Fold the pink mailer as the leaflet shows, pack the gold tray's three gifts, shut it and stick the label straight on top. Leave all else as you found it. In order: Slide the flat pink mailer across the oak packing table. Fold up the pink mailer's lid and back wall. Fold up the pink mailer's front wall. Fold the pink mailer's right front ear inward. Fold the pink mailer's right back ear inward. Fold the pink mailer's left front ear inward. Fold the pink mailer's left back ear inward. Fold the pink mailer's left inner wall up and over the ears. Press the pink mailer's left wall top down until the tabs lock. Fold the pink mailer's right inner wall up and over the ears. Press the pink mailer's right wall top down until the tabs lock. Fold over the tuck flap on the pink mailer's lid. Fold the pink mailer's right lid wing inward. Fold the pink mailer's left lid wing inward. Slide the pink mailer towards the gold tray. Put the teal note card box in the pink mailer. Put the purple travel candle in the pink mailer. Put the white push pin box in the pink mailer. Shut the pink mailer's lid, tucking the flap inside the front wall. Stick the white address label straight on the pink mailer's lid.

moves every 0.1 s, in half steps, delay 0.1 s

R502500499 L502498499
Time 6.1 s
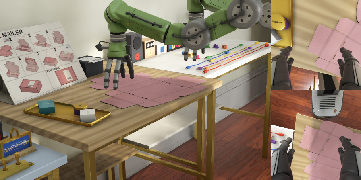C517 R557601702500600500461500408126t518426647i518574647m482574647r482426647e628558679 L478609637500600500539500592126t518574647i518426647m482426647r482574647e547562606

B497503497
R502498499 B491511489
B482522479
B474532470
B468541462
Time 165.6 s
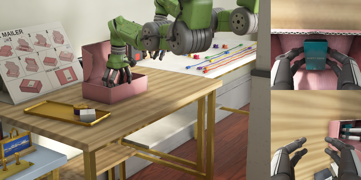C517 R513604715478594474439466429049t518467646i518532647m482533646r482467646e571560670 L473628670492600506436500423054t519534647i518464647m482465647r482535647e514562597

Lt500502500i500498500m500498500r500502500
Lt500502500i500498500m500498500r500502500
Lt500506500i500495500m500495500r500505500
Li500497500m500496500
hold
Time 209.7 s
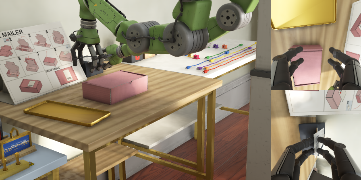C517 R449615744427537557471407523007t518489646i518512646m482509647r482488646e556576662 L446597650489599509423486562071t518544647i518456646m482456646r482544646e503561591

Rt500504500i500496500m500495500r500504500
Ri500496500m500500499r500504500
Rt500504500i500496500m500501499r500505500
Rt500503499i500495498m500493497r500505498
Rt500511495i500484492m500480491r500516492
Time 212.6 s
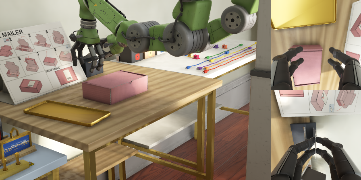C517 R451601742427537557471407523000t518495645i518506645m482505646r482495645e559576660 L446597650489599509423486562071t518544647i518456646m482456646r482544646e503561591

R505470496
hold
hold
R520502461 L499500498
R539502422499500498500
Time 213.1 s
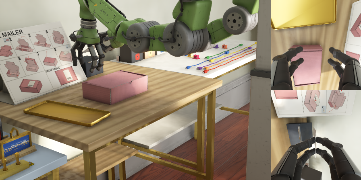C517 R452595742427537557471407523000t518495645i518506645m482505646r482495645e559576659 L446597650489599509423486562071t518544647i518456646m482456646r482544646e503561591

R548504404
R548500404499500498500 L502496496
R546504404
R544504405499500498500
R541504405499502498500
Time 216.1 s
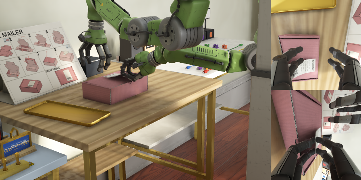C517 R484610667432547556464411529000t518495645i518506645m482505646r482494645e604590629 L453601667489599508423487562071t518544647i518456646m482456646r482544646e503557601

L537520578503502500500
L533524566
L521532542
L511536517
R499498498 L504532502
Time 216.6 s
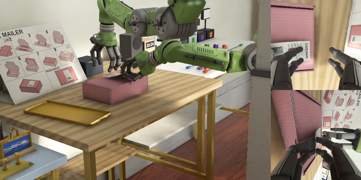C517 R484610667432547556464412529000t518495645i518506645m482505646r482494645e604590629 L461608686489599508424487563071t518544647i518456646m482456646r482544646e505552613

R499496498 L500524497
Rt500517490i500474485m500468478 L500522497
R502496499 L500526497
R502496499
L502526496m500501501
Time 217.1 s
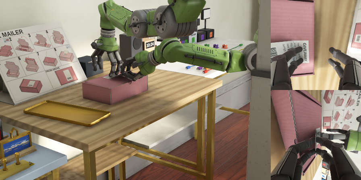C517 R484610667432547556464411529000t518495645i518505645m482505646r482495645e603590629 L461612687490599509424486563073t518544647i518455645m482455646r482544646e505553614

Li500501502
Lm500501502
R500500500
hold
Li500501502m500501502
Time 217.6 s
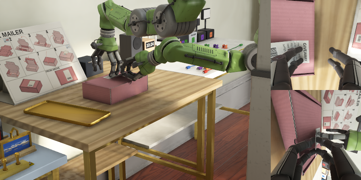C517 R484610667432546556464411529000t518495645i518505646m482505646r482495645e603590629 L462612687491599508424488563072t518544647i518456646m482456646r482544646e504552614

hold
Rt500515491i500478487m500471481r500524486
Rt500506497i500490496m500487494r500510495
Rt500499500i500501500m500501500r500499500
Rt500498500i500502500m500502500r500498500
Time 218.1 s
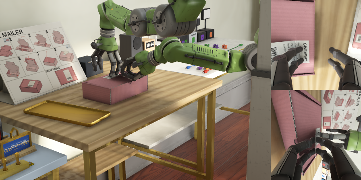C517 R484609667432546556464411529000t518494645i518506646m482505646r482494646e603590629 L462612687491599508424488563072t518544647i518456646m482456647r482544646e504552614

Rt500498500i500503500m500503500r500497500
Rt500497500i500503500m500503500r500497500 Lm500500501
Rt500495500i500505500m500505500r500495500
Rt500488500i500511500m500512500r500488500
Rt500486500m500511500r500487500
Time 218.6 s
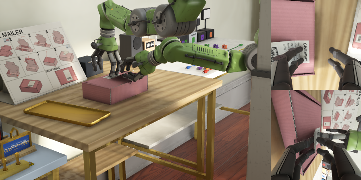C517 R484609667432546556464411529006t518489646i518510646m482510646r482489646e603590629 L462612687491599508424488563072t518544647i518456646m482456647r482544646e504552614

Rt500488501i500508501r500488501 Li500500502
Rt500492501r500490501
R503502497t500494500i500501500m500500501r500493501 Lm500500501
R506502495t500501500i500497499m500496499r500500501
R508502494t500504500r500502500
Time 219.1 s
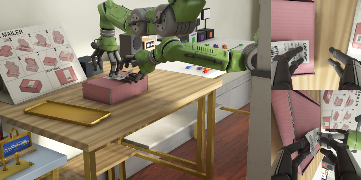C517 R484609667431546556464411529029t518474646i518519646m482519647r482481646e603590629 L462612687491599508424488563072t518544647i518456647m482456647r482544646e504552615

R509502492
R510500490t501503499i500498500r500502499 Li500501501
R510500490t501503499i500498500m500498500r500503499
R512500490
R514498489r500502499 Li500502501
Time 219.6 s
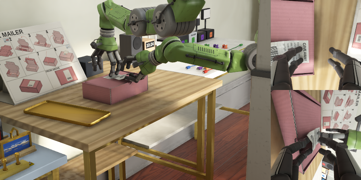C517 R485609667432546556464411529021t518479647i518516646m482515646r482483647e604590629 L461612687491599508424488563073t518544647i518455647m482455647r482544646e504552615

R513498487
R512498490t500500501i500505501m500506501r500497499 Lm500502501
R514498491r500496499 Li500503501
R512498493m500505501r500496498
L499526496m500504500
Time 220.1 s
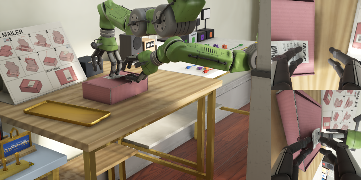C517 R487609665431546556464411529023t519480647i518519646m482519646r482479649e606589629 L462612687491599508424488563073t518544647i518454647m482454647r482544646e504552614

Li500504501
Rr500501498 Li500505501m500505500
Rr500502500 Lm500505501
Lm500505501
Li500504502
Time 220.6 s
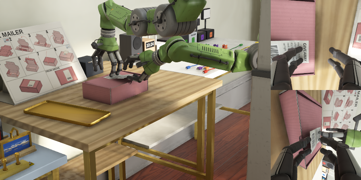C517 R488608664431546556464411529024t519480647i518520646m482520647r482479646e607589629 L462612687491599508424488563072t518544647i518455646m482455646r482544646e504552614

hold
R494504502 Lm500506501
hold
Lm500506501
R498502501
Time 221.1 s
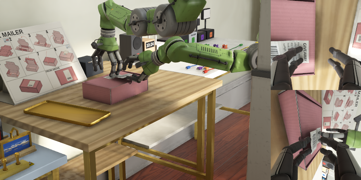C517 R487609664432546556464411529024t519480647i518520646m482520647r482480646e606589629 L462612687491599508424488563072t518544647i518456646m482455646r482544646e504552614

Lm500506501
hold
R505502496t500505500i500496500m500495500r500504500 Lm500507501
R522502482t500506500i500495500
R535508474497500497500t500506500m500495500r500505500
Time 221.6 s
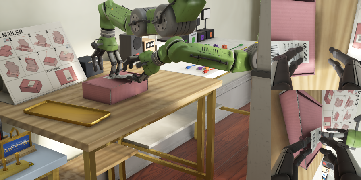C517 R488609664432546556464411529020t519482647i518518647m482518647r482482646e607589629 L462612687491599508424488563072t518544647i518456647m482455647r482544646e504552614

R540522480492500491500t500506500i500495500m500495500r500505500
R534540488489500486500t500506500i500495500m500495500r500505500 Li500504501
R520554496491500489500t500506500i500495500m500495500r500505500
R505554503495500494500t500506500i500495500m500495500r500505500
R490536510t500505500i500495500m500495500r500505500
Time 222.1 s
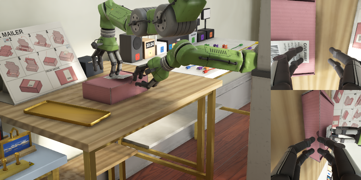C517 R497619660435555553457417535002t519493647i518510647m482510647r482489647e614589629 L462612687491599508424488563071t518544647i518456647m482456647r482544646e504552614

R483520511i500495500m500495500r500505500 L497524497i500503501m500507500
R488508507i500495500m500495500r500505500 L499520496
Rt500506497i500493497m500493497r500506497 L503516495
R498500501t500505498m500495498r500505498 L512514493
Ri500495498r500504498 L522514490i500501501
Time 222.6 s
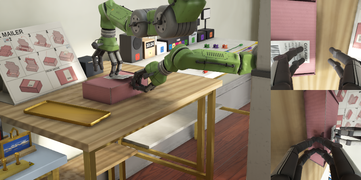C517 R495622661436556553457417535000t519495647i518507647m482506647r482493647e612589629 L463612686490599508424488563069t518544647i518459647m482461647r482544646e505553614

Rt500505498i500494498m500495498r500505498 L532514482i500498501m500499501
L537512475i500494501m500496501
Rt500504498i500495498 L537512473i500490501m500493501
L536514471i500489501m500491501
L536514468i500487501m500489500
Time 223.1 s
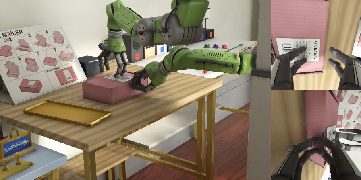C517 R495622661436556553457417535000t519495647i518507647m482506647r482493647e612589629 L470612682489599509424486563063t518544647i518465646m482465646r482544646e510559608

Ri500496498 L536514468i500486501m500488500
Rt500504498 L536514468i500486501m500489500
L531510472i500486500m500491500
Rt500503498 L520498481i500486500m500492500
Ri500496498 L496486495i500487500
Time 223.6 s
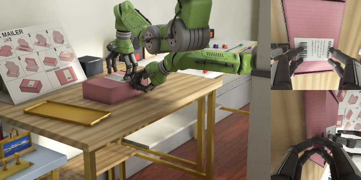C517 R495622661436556553457417535000t519495647i518507646m482506647r482493647e612589629 L478612675489599509424486563074t518544647i518453647m482452646r482544646e516565601

L454478517i500493500m500500501
Ri500497498r500504498 L422480537i500505500m500504500
L408492549i500508500m500506500
L418504545i500508500
Rm500496498 L450514527
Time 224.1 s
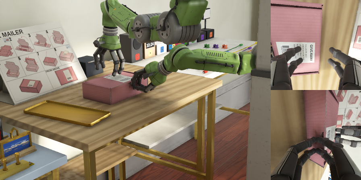C517 R495622662436556553457417535000t519495646i518507646m482505647r482493646e612589629 L460610685490599508424487563074t518544647i518454647m482455647r482544646e504553612

Rt500502498 L479518509
Ri500497499 L502518496
Rm500496498 L516516485i500502500
L525516477i500502500
L531516472i500498501
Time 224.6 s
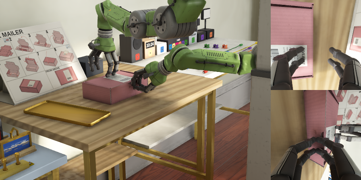C517 R495622661436555553457417535000t519494646i518507646m482506647r482493646e612589629 L459612685489599509424486563068t518544647i518460646m482460646r482544646e503553613

L536514471i500495501m500495501
L539514469i500493501m500493501
L538514467i500491501m500492501
L536514468i500490501m500491501
L534514469i500489501m500490501
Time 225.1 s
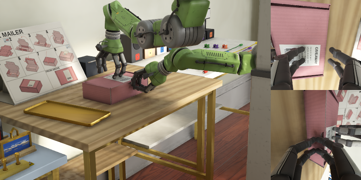C517 R495622661436556553457417535000t519494646i518507646m482506646r482493646e612589629 L468612677489599510424486563067t518544647i518461646m482460646r482544646e511562604

L536514468i500489501m500490501
L536514468i500489501m500490501
L531510472i500489501
Rm500497498 L519496482m500491500
R508490504496500495500t500501499i500499499m500499498r500502498 L498476488
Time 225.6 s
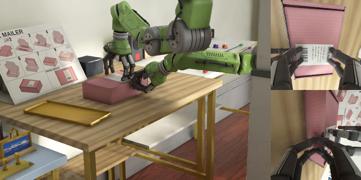C517 R495622661436556553457417535000t519494646i518507646m482506646r482493646e612589629 L475612671490599509424486563076t518544647i518452647m482452647r482544646e515566598

R529468513487500487500t500489502i500510502m500510501r500490501 L467448488i500498500m500499500
R544450529477500478500t500473502i500526502m500526501r500474501 L440438477i500505499m500505500
R543444550469498471500t500468501i500531501m500532501r500469501 L429452457i500507499m500506500
R533446569469496471500 L427470441m500505500
R521454586477494478500t500490499m500513499 L425480432i500503500
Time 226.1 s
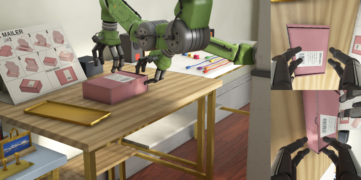C517 R503612670446574540444433548049t519466648i518532648m482531647r482469647e611585627 L463601665489599509424486563074t518544647i518454647m482454647r482544646e510561597

R511466596485492484500i500504499 L425484430
R507474600488494489500 L426484431
R505476599492494491500 L438486442e471500480
R503478593495496494500t500501500 L468492467e482502491
R503482577496496495500i500499500m500499500r500501500 Le494504499
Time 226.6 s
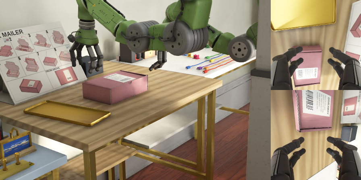C517 R506605695454585526433447552062t519461647i518539646m482539647r482461647e593581634 L444597648490599510424486563072t518544647i518456647m482455647r482544646e502560590

R503488549
R503494523
R502498506500500500500
R502498499 L502498499
hold
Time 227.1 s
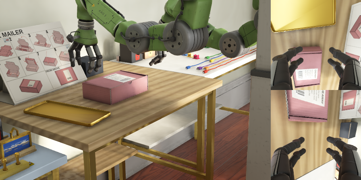C517 R506603704455586524431449552061t519462647i518538647m482538647r482462647e587578641 L444597648489599509424486563072t518544647i518456647m482455647r482544646e502561590

hold
hold
hold
R505498496
R506496495
hold
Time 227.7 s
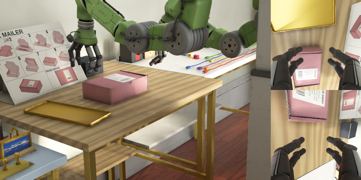C517 R506603704455586524431449552060t519462647i518538647m482538647r482462647e587578641 L444597648489599509424486563072t518544647i518456647m482455647r482544646e502561590

R502498499
hold
hold
hold
hold
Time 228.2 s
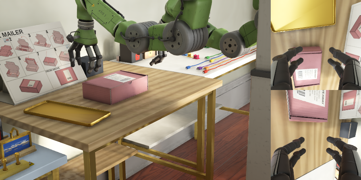C517 R507603704455586524431449552060t519462647i518538647m482538647r482462647e588578641 L444597648489599509424486563072t518544647i518456647m482455647r482544646e502561590

hold
hold
hold
hold
hold
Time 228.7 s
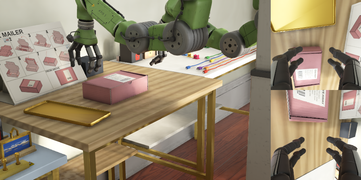C517 R507603704455586524431449552060t519462647i518538647m482538647r482462647e588578640 L444597648489599509424486563072t518544647i518456647m482455647r482544646e502561590

done
